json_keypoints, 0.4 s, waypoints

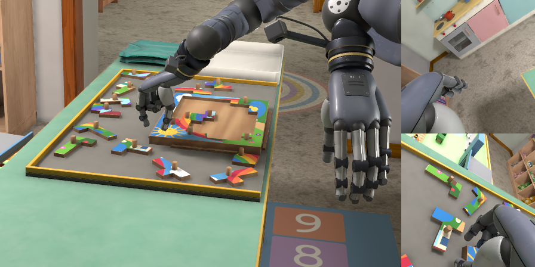R 523 -182 75, -1 -1 -100, 79 -61 -1, 16, tips 15 25 124, 15 69 126, 6 43 74, -10 40 66, -21 39 59. L 359 430 231, 0 0 -100, -17 -99 0, 96, tips 15 12 123, 21 -106 124, 4 -106 125, -13 -107 122, -28 -104 102. Base. Camera 707 1185 595, -19 -91 -37, -98 19 5
{"right": {"points": [524.2, -181.1, 194.7, 508.1, -170.9, 74.8, 536.9, -193.2, 74.6], "thumb": [15.1, 24.8, 124.4], "index": [15.4, 69.2, 125.6], "middle": [6.5, 43.3, 73.7], "ring": [-9.6, 40.3, 65.8], "little": [-21.4, 39.1, 59.5]}, "left": {"points": [359.6, 430.3, 351.2, 349.7, 373.1, 231.2, 369.0, 487.4, 231.1], "thumb": [15.0, 12.0, 123.1], "index": [21.1, -105.7, 124.2], "middle": [4.0, -106.2, 125.3], "ring": [-12.5, -106.9, 121.5], "little": [-28.1, -104.4, 102.2]}, "base": [0.0, 0.0, 0.000]}

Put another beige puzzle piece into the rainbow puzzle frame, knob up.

{"right": {"points": [566.8, -183.2, 177.5, 552.7, -171.9, 57.5, 580.9, -195.0, 57.5], "thumb": [15.2, 25.0, 124.4], "index": [15.0, 69.3, 125.5], "middle": [6.4, 43.3, 73.4], "ring": [-9.7, 40.3, 65.4], "little": [-21.2, 39.1, 59.5]}, "left": {"points": [360.3, 429.8, 351.5, 350.3, 372.5, 231.6, 369.7, 486.9, 231.4]}, "base": [-0.2, 0.0, -0.001]}
